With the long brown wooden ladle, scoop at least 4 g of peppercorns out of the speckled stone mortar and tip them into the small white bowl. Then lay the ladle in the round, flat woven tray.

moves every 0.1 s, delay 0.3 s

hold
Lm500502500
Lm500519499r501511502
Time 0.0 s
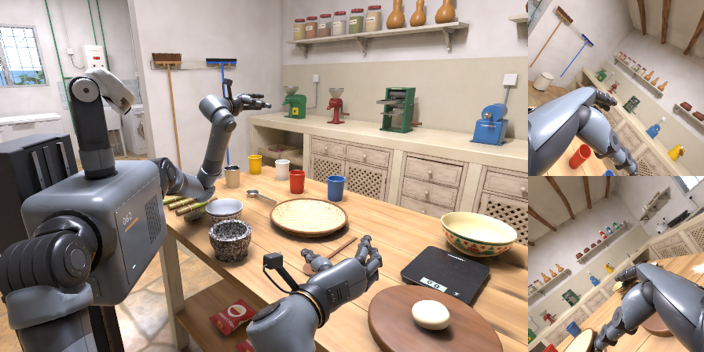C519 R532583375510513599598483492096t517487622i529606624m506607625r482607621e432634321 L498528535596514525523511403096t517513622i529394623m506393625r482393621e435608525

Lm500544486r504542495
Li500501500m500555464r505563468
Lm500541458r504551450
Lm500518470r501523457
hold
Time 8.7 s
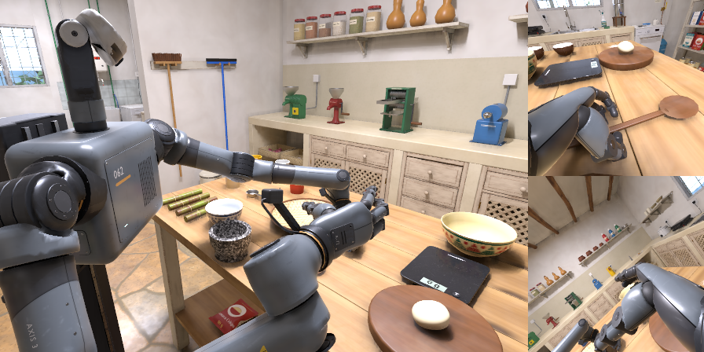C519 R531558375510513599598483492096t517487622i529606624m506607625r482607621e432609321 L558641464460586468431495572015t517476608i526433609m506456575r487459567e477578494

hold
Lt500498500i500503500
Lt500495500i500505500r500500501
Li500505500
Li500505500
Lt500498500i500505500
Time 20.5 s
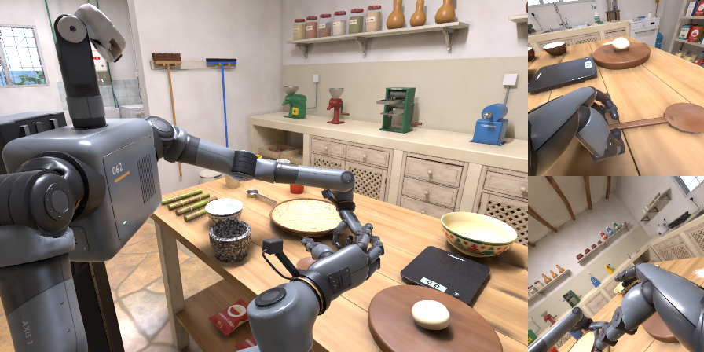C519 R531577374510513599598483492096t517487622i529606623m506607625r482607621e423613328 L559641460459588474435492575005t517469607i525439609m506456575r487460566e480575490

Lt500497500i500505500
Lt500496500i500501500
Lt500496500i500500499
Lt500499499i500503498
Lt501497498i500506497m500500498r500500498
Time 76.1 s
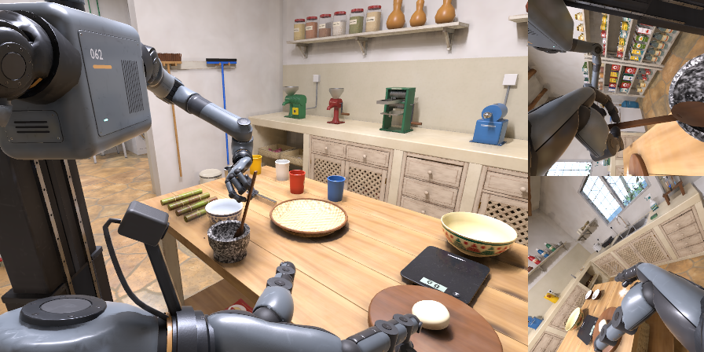C519 R514553307554523581580516442096t517487622i529606623m506607625r482607621e390556318 L486590453549568446554525580000t517466608i525444609m506455564r486458556e413515534

L506507496506499509500
L503507499505499508500
L501507501505499507500
L500507500505498507500
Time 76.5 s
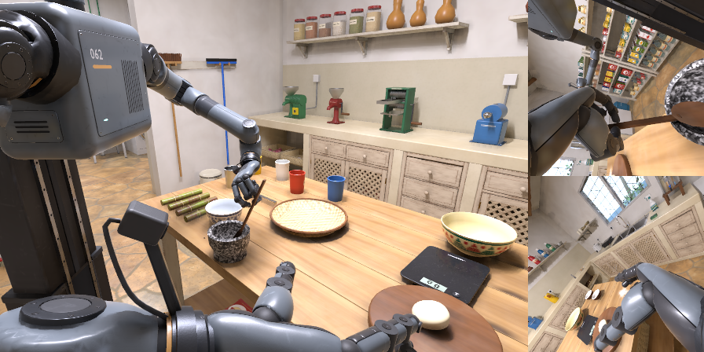C519 R515553307554523581580517442096t517487622i529606623m506607625r482607621e390556318 L489594451538579452550526582000t517466608i525444609m506455564r486458556e422517533

L501508500505498508500
L502508499504499508500
L501505499
L500502500501500501500
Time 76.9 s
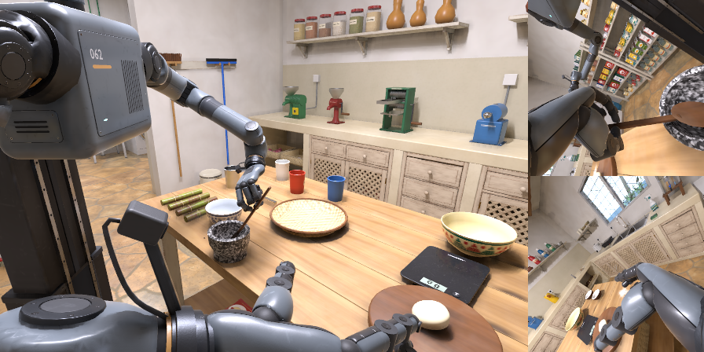C519 R514553307554523581580516442096t517487622i529606623m506607625r482607621e390556318 L490598451529586459546525585000t517466608i525444609m506455564r486458556e426517532

hold
hold
hold
hold
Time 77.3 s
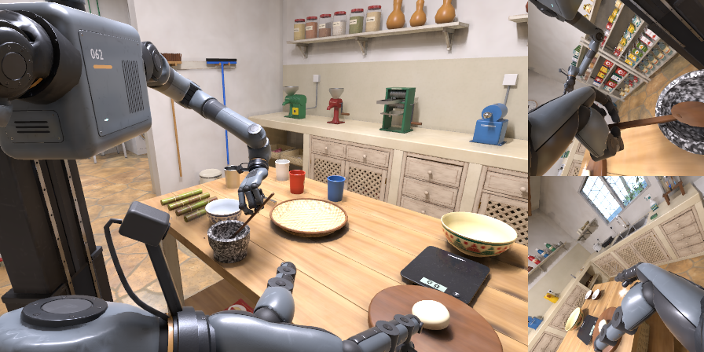C519 R515553307554523581580517442096t517487622i529606623m506607625r482607621e390556318 L490600451523590462543525587000t517466608i525444609m506455564r486458556e429519531

hold
hold
hold
hold
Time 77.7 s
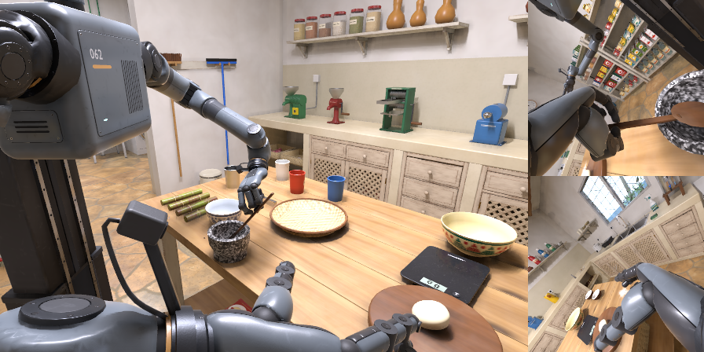C519 R514553307554523581580516442096t517487622i529606623m506607625r482607621e390556318 L490600451524590462543525587000t517466608i525444609m506455564r486458556e429519531

hold
hold
L500503500501500502500
L500506500502500504500
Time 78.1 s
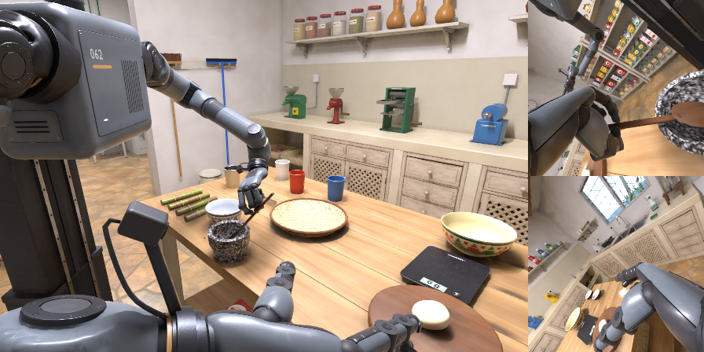C519 R514553307554523581580516442096t517487622i529606623m506607625r482607621e390556318 L490600451524590462543525587000t517466608i525444609m506455564r486458556e429519531

L500506499502499504500e507501498
L500505500502499504500
L500504500502500504500
L500502499502500503500
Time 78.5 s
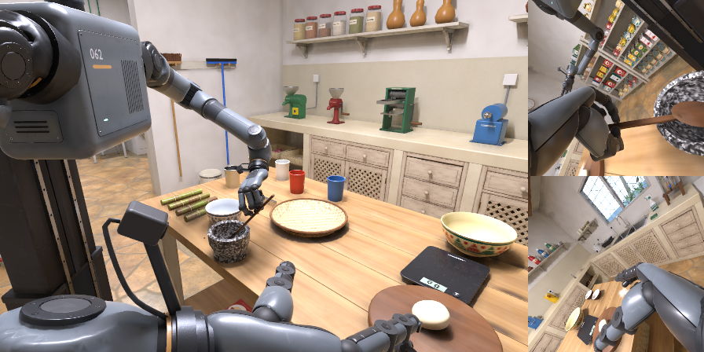C519 R514553307554523581580516442096t517487622i529606623m506607625r482607621e390556318 L490601451521591464543525587000t517466608i525444609m506455564r486458556e430520531

L501500499502500503500
L501499499502500504500
L503499499503500505500
L503501498504500506500
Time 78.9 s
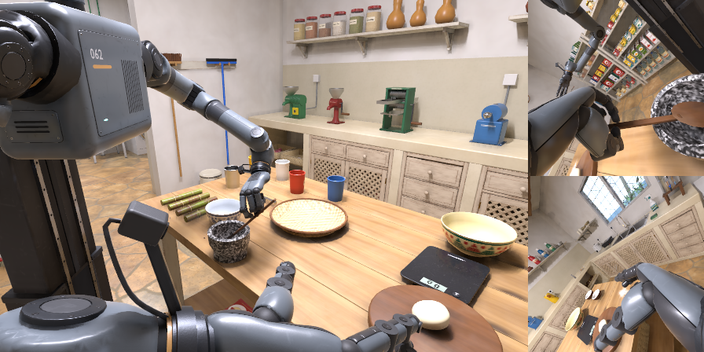C519 R515553307554523581580516442096t517487622i529606623m506607625r482607621e390556318 L490603450516593466541525588000t517466608i525444609m506455564r486458556e432520530

L504502497504500507500
L505504497505500508500
L506506497506500510500
L506508496507500511500
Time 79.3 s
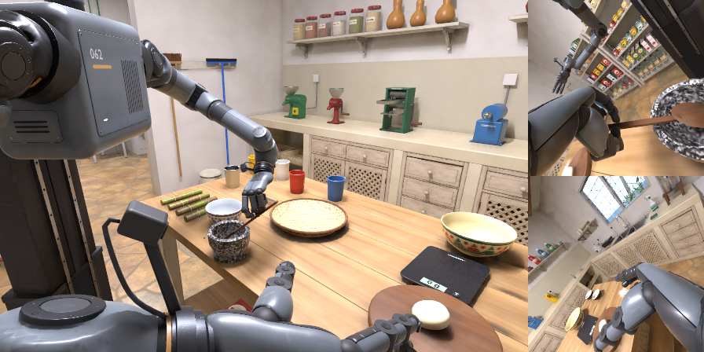C519 R514553307554523581580516442096t517487622i529606623m506607625r482607621e390556318 L491603450510595470539524589000t517466608i525444609m506455564r486458556e435521529

L507511496507500512500
L508513495507500513500
L507513495508500513500
L507513496508500512500
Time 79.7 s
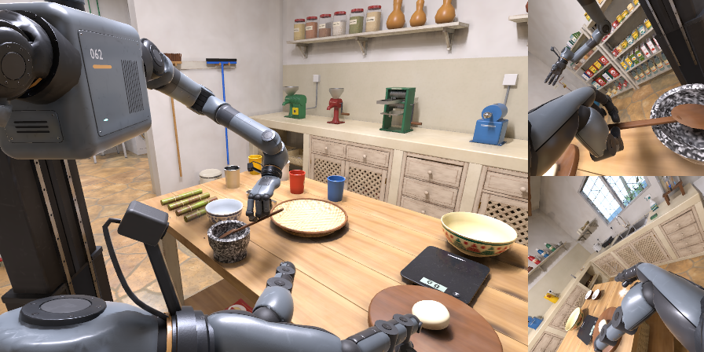C519 R515553307554523581580516442096t517487622i529606623m506607625r482607621e390556318 L493606449496597478536522591000t516466608i525444609m506455564r486458556e442524525

L506511497507500511500
L504509497505500509500
L502505499503500505500t504492496
hold
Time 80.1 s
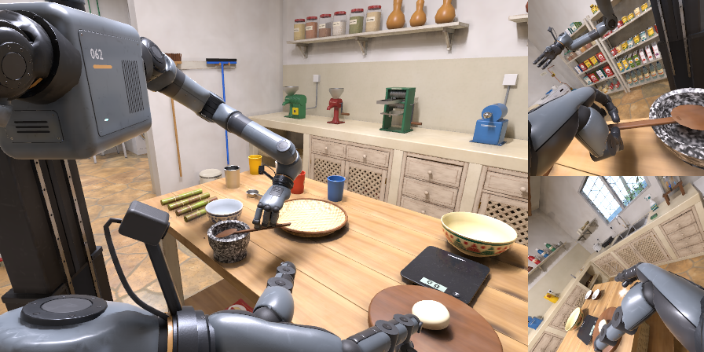C519 R515553307554523581580517442096t517487622i529606623m506607625r482607621e390556318 L496612447477597488532519593000t516466608i525444609m506455564r486458556e452530517

hold
L499500500
hold
hold
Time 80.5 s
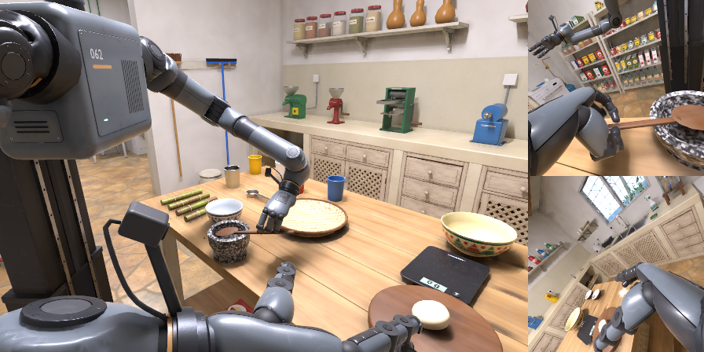C519 R515553307554523581580517442096t517487622i529606623m506607625r482607621e390556318 L497614447469595493530517594000t517466608i525444609m506455564r486458556e456532512

hold
hold
hold
L500501500501500501500
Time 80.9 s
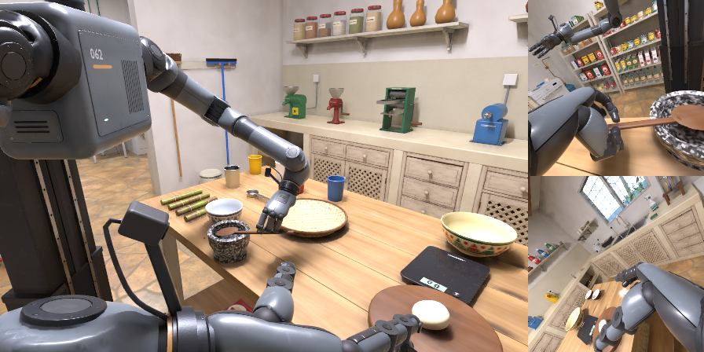C519 R515553307554523581580517442096t517487622i529606623m506607625r482607621e390556318 L497614447469595493530517594000t517466608i525444609m506455564r486458556e456532512

L500502500501500503500
L501503499501500505500
L502504499502500506500
L502505499503500506500
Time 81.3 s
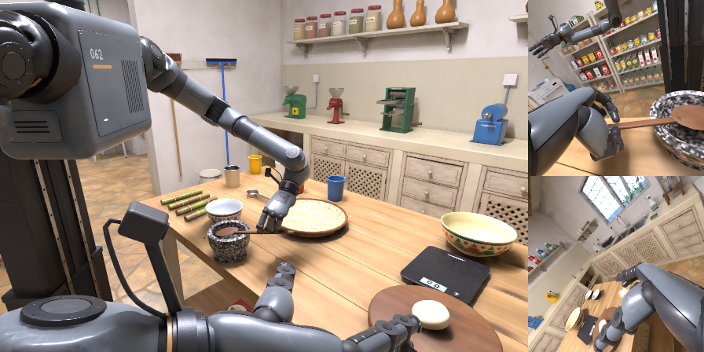C519 R515553307554523581580516442096t517487622i529606623m506607625r482607621e390556318 L497614447469595493530517594000t517466608i525444609m506455564r486458556e456532512

L502505499503500506500
L502505499503500506500
L503504498503500506500
L504504497503500505500
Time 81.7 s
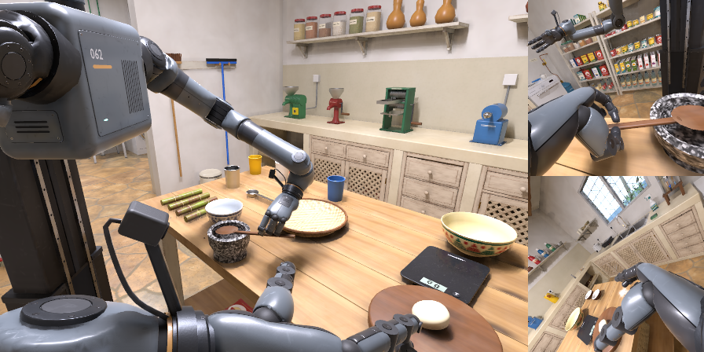C519 R515553307554523581580517442096t517487622i529606623m506607625r482607621e390556318 L497616446461592496529517594000t517466608i525444609m506455564r486458556e459534508

L505505497503500505500
L505505498504500506500
L505504497504500506500
L504502497504500506500
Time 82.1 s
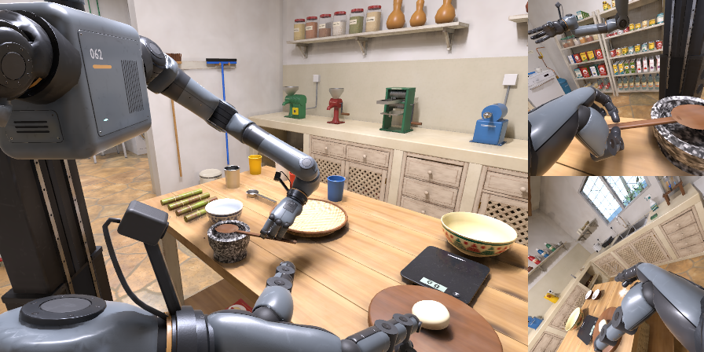C519 R514553307554523581580516442096t517487622i529606623m506607625r482607621e390556318 L498618446453588499528515595000t517466608i525444609m506455564r486458556e463536502

L502500498504500506500
L501498499503500504500
L500496500502500503500
Le503496499
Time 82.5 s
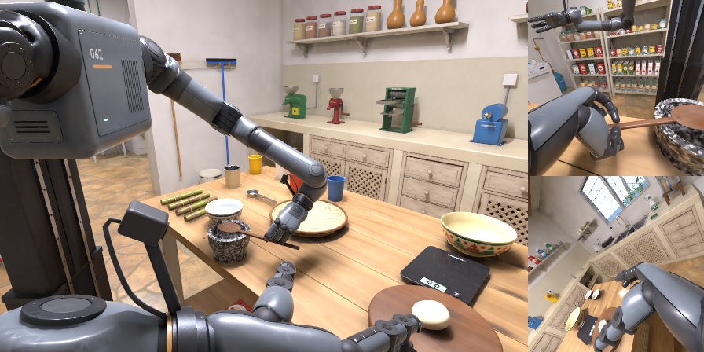C519 R515553307554523581580516442096t517487622i529606623m506607625r482607621e390556318 L500619445445583504527513596000t517466608i525444609m506455564r486458556e468537494

hold
hold
hold
hold
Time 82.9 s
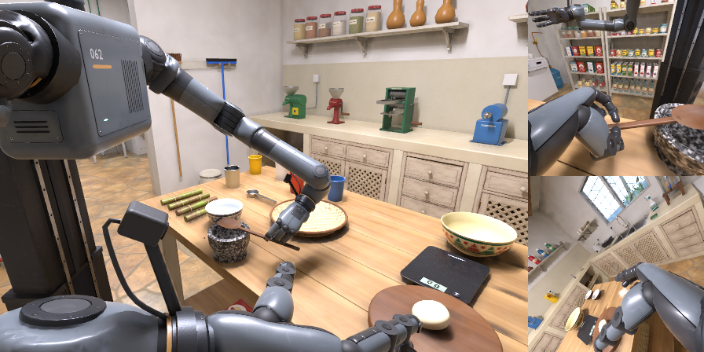C519 R514553307554523581580516442096t517487622i529606623m506607625r482607621e390556318 L500618445441580506526511596000t517466608i525444609m506455564r486458556e470536492

hold
hold
hold
hold
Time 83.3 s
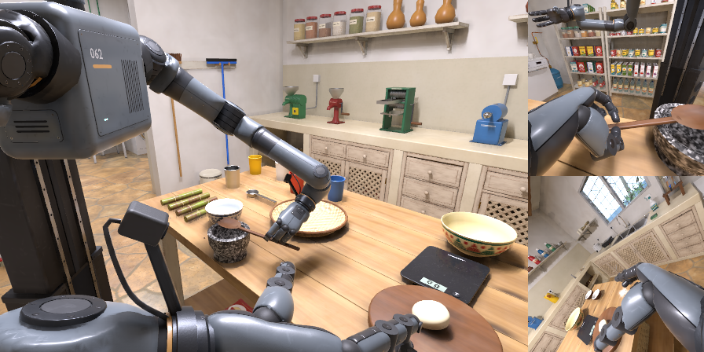C519 R515553307554523581580516442096t517487622i529606623m506607625r482607621e390556318 L500618445441581507526511596000t517466608i525444609m506455564r486458556e470536492

L501500503
L501499506
L501498512
L501498518
